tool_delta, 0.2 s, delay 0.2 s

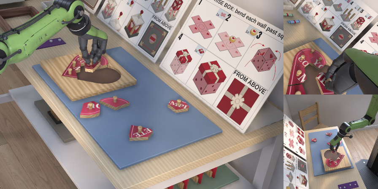R -96 706 1280, -1 100 0, 67 0 74, 4, tips 15 38 124, 24 59 125, 6 56 125, -10 40 61. Base. Camera 795, 5 54 84, 100 -9 0

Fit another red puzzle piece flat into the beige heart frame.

R517487525500501494496t500504499i500498499m500499500r500500500
